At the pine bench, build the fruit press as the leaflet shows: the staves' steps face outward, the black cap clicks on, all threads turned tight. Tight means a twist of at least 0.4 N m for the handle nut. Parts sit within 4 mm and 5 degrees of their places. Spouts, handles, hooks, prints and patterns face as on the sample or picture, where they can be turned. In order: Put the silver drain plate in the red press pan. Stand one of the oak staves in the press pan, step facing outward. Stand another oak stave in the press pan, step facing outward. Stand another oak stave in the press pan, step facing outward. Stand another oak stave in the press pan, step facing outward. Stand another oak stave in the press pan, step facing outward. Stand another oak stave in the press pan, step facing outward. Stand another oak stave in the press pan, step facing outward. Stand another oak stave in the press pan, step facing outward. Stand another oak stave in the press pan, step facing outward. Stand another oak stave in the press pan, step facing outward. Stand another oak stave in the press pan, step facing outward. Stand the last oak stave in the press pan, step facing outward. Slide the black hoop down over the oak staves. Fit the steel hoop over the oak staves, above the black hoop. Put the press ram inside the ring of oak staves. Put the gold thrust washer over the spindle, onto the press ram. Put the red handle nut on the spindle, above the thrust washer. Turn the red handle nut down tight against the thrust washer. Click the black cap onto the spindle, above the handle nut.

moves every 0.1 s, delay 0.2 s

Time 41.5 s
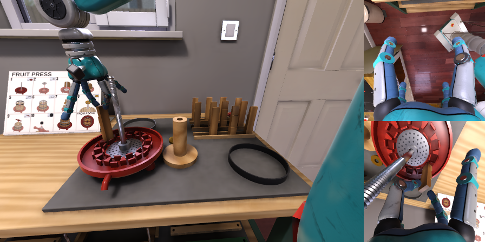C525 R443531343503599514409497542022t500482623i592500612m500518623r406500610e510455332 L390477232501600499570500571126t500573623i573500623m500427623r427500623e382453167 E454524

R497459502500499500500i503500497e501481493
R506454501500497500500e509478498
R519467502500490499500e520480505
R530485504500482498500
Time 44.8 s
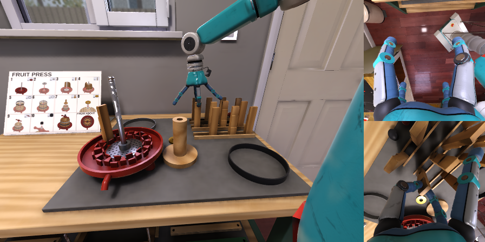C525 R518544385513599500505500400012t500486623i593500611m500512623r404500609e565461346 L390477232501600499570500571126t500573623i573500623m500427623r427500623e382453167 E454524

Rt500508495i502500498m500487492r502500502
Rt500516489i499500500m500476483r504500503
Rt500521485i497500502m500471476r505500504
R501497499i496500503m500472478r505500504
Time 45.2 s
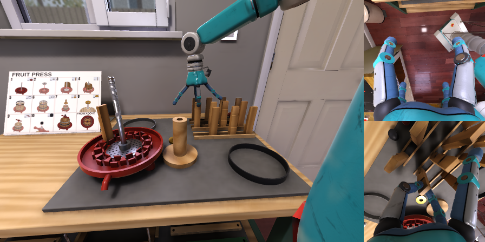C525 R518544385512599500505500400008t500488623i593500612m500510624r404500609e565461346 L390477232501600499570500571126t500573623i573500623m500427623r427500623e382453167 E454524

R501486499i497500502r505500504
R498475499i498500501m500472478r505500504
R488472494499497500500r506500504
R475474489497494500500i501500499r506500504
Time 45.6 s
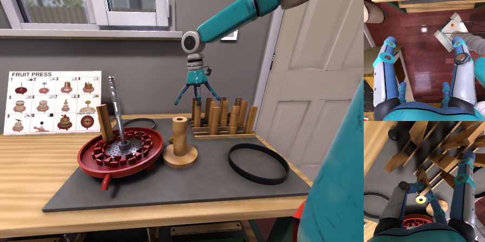C525 R518542385513599500505500400005t500490622i586500617m500509622r410500613e566460346 L390477232501600499570500571126t500573623i573500623m500427623r427500623e382453167 E454524

R460480484495491501500i502500499r506500504e472495502
R449486481493487501500r506500503e461500502
R446490479493486502500r506500503e456502501
R445492478493487502500
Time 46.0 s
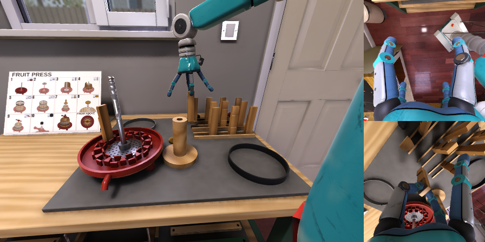C525 R507532381512599497513496401005t500490622i582500620m500509622r416500618e560457346 L390477232501600499570500571126t500573623i573500623m500427623r427500623e382453167 E454524

R445492478493488502500r505500502
R445492478494488503500
R446491478494488504500
R447491478494488504500e450510485
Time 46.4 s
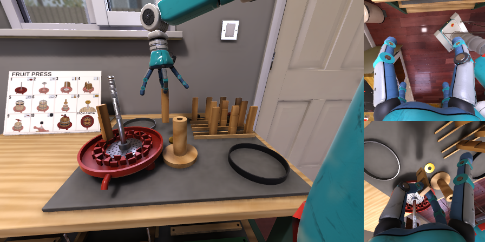C525 R483528372511599489533486407005t500490622i584500618m500509622r422500621e540459345 L390477232501600500570500571126t500573623i573500623m500427623r427500623e382453167 E454524

R449493479494488503500e446511478
R453495481495489503500e446513473
R467504484496493503500
R482511488498497502500
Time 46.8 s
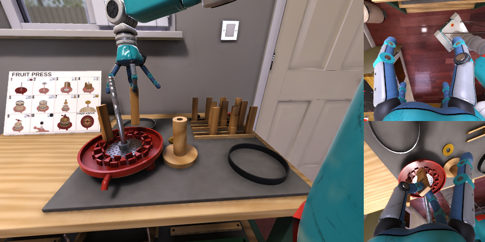C525 R459525362509598481550479416005t500490622i584500618m500509622r425500621e518464338 L390477232501600500570500571126t500573623i573500623m500427623r427500623e382453167 E454524

R495509495500499501500
hold
hold
R502502501499501501500
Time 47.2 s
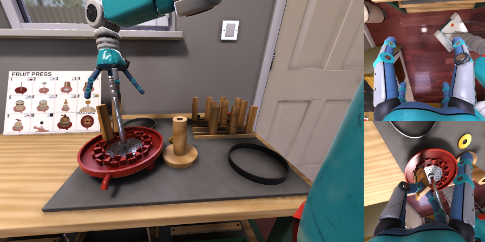C525 R449529357508597478557477421005t500490622i584500618m500509622r425500621e507469332 L390477232501600499570500571126t500573623i573500623m500427623r427500623e382453167 E454524

R502506502499502501500
R502505502499502500500
R501502501
R501500501
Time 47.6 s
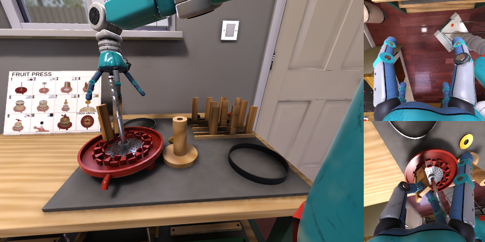C525 R449531358507597477556477420005t500490622i584500618m500509622r425500621e507470333 L390477232501600499570500571126t500573623i573500623m500427623r427500623e382453167 E454524

R502499502
R502499501501500500500
R501499500502500500500
R500499496505500500500
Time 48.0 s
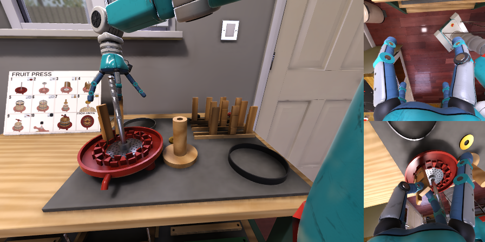C525 R449532359507597477555476420005t500490622i584500618m500509622r425500621e507471332 L390477232501600499570500571126t500573623i573500623m500427623r427500623e382453167 E454524

R500499491509500499500
R500499488511500499500
R499499486511500499500
R499501485511500499500
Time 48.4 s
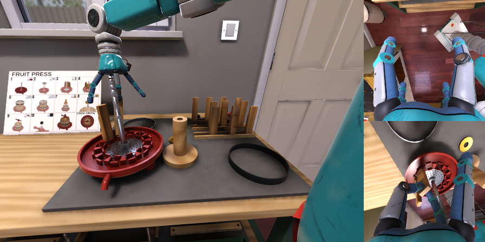C525 R449532357508598484555482419005t500490622i584500618m500508622r425500621e510468334 L390477232501600499570500571126t500573623i573500623m500427623r427500623e382453167 E454524

R500502485511500500500
R500502488508500500500
R500502492505500500500
R500503495
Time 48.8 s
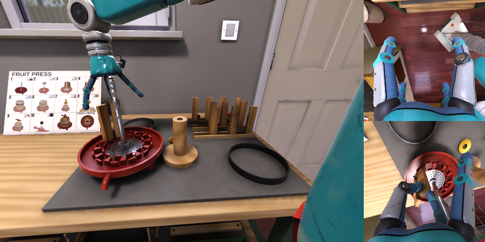C525 R449533351509600501556496417005t500490622i584500618m500508622r425500621e513462336 L390477232501600499570500571126t500573623i573500623m500427623r427500623e382453167 E454524

R501503498
R501502499500500499500
hold
hold
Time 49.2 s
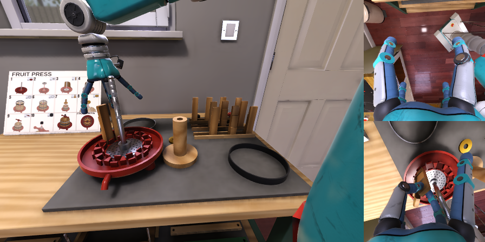C525 R449535349509599505556499417005t500490622i584500618m500509622r425500621e513462336 L390477232501600499570500571126t500573623i573500623m500427623r427500623e382453167 E454524

hold
Rt500515491m500477485
Rt500505498m500492496
Rt500499500m500501500
Rt500498500m500502500
Rt500497499m500503499
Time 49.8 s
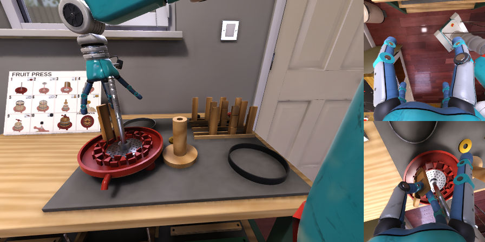C525 R448535349509599505556499417007t500489622i584500618m500509623r425500621e513462335 L390477232501600500570500571126t500573623i573500623m500427623r427500623e382453167 E454524

Rt500496499m500504499
Rt500494500i506500496m500507500r491500495
Rt500496501i505500497m500506501r488500494
R500496500t500498501i509500493m500504501r485500491
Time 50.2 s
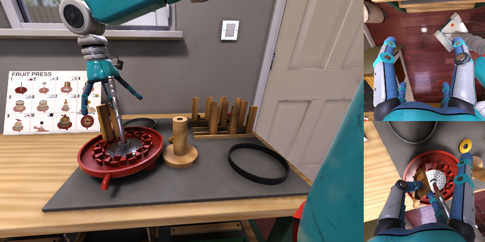C525 R449535349510599505556499417014t500485622i585500618m500513622r425500621e513462335 L390477232501600499570500571126t500573623i573500623m500427623r427500623e382453167 E454524

R499485502t500500501r489500493
R498473503r491500494e500485496
R497466506i504500496
R499466507500501500500i503500497r495500496
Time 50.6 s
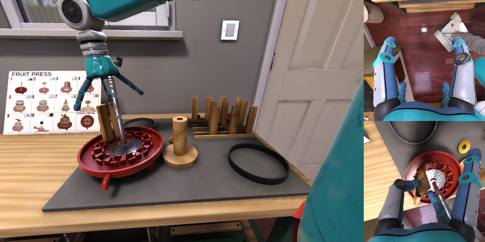C525 R448531350510599505555499417022t500482623i592500612m500517623r410500613e513461335 L390477232501600499570500571126t500573623i573500623m500427623r427500623e382453167 E454524

R519474508500504500500
R542484510500507500500
R558497511500509500500e554484520
R563509511500511500500
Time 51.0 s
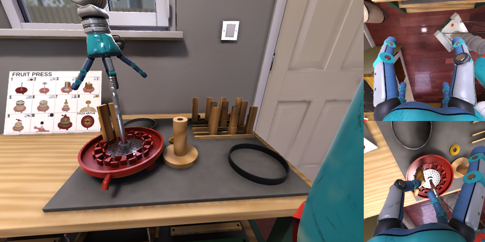C525 R453520354510599505552499415021t500482623i596500609m500517623r405500610e516455335 L390477232501600499570500571126t500573623i573500623m500427623r427500623e383453167 E454524

R564514511500511499500
R564515512500511499500
R564515511500511500500e555500505
R564515511501510500500e554499500
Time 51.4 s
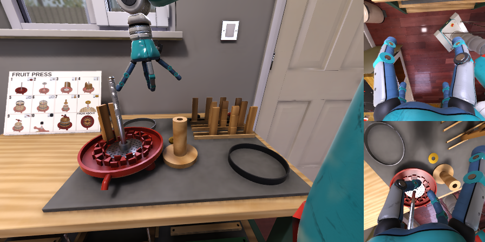C525 R480524359511599504538499407021t500482623i596500608m500517623r405500610e540450343 L390477232501600499570500571126t500573623i573500623m500427623r427500623e382453167 E454524

R564515511501510499500
R563515511500511499500
R562515511500511499500
R557513511500509500500
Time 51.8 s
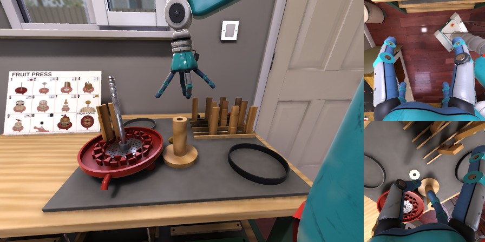C525 R508531364511599503522500403021t500482623i596500608m500517623r405500610e565450344 L390477232501600500570500571126t500573623i573500623m500427623r427500623e382453167 E454524

R544514508500507500500
R528516504500505500500
R513519503
R504518501
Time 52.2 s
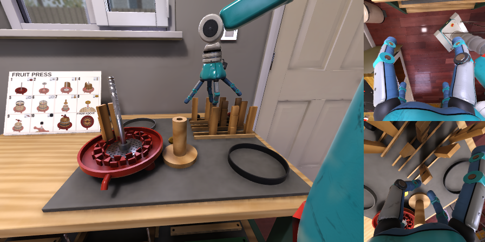C525 R530538368512599501510500400021t500482623i596500608m500517623r405500610e583453340 L390477232501600500570500571126t500573623i573500623m500427623r427500623e382453167 E454524

R501511500
hold
R500499499
hold
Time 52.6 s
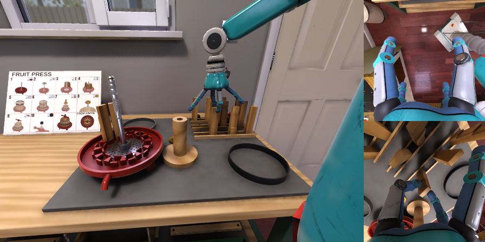C525 R532544368512599501509500400021t500482623i596500608m500517623r405500610e584456340 L390477232501600499570500571126t500573623i573500623m500427623r427500623e382453167 E454524

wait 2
Rt500505500m500496500
hold
Rt500505500m500496500
Rt500505500m500495500
